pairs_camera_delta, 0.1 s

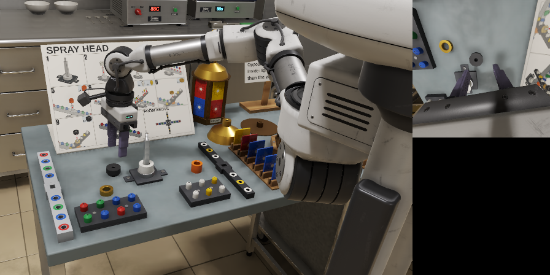R -229 24 1039, -13 90 42, -59 -41 70, 52. Base. Camera 590, 9 -88 -46

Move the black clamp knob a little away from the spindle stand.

position x=-7 y=+26 z=-6 rotation rx=+0.7 ry=+10.0 rz=+2.6 | base forward=+0 left=+0 turn_left=+0.0
